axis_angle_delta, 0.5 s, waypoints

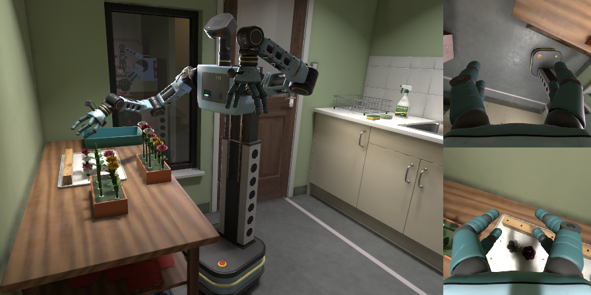R 671 -310 222, 83 3 -56, 3 -100 0, 56, tips 19 -36 131, 19 36 131, -19 36 131, -19 -36 131. L 406 451 417, 0 0 -100, 0 -100 0, 112, tips 19 66 131, 19 -66 131, -19 -66 131, -19 66 131. Base. Camera 1182 1098 578, -69 -67 -29, -70 71 3

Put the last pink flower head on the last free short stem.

right position: -3.0 -4.1 -13.7; rotation: 0.01 -0.01 1.00 22.2; gripper: 5.6; thumb: 0.0 0.0 0.0; index: 0.0 0.1 0.0; middle: 0.0 0.1 0.0; ring: 0.0 0.0 0.0
left position: 0.0 -0.2 0.1; rotation: 1.00 -0.01 -0.04 0.1
base: 0.0 0.0 0.0
